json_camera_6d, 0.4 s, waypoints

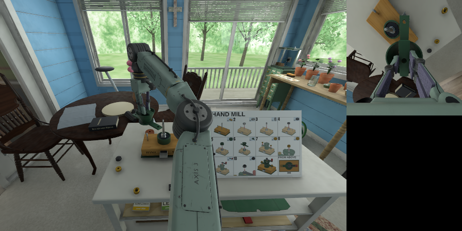R -136 -34 656, 0 87 50, -66 37 -65, 24. Base. Camera 551, 0 -87 -50
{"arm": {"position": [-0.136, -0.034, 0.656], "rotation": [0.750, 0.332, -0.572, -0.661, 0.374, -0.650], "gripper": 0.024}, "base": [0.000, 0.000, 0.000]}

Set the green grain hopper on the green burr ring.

{"arm": {"position": [-0.059, -0.065, 0.632], "rotation": [0.992, 0.059, -0.113, -0.127, 0.496, -0.859], "gripper": 0.000}, "base": [0.000, 0.000, 0.000]}
